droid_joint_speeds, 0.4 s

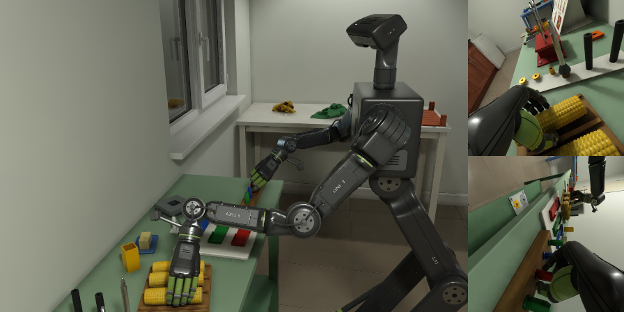R joints 9 53 -32 114 59 -36 -67, 459 -206 54, 66 -5 -75, 8 100 1, 11, tips 15 28 125, 15 65 125, 6 43 74, -10 40 66, -21 39 60. L joints 40 20 -9 59 -18 -91 100, 580 460 40, 22 5 -97, 20 -98 0, 47, tips 15 -17 124, 21 -78 125, 4 -79 125, -12 -79 122, -28 -80 109. Torso joints 463. Base. Camera 231 1324 743, 19 -92 -34, -98 -19 -3

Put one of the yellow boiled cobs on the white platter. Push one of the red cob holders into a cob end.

[0.00, 0.00, 0.00, 0.00, 0.00, 0.00, 0.00, 1.00, 0.000, 0.014, 0.000, 0.003, -0.011, 0.000, 0.000, 0.000, 0.000, 0.000, 0.000, 0.000, 0.000, 0.000, 0.000, 0.00, 0.00, 0.00, 0.00, 0.00, 0.00, 0.00, 0.62, 0.000, -0.008, 0.000, 0.000, -0.002, 0.000, 0.000, 0.012, 0.000, 0.000, 0.015, 0.000, 0.000, 0.012, 0.000, 0.000, 0.000, 0.000, 0.000]
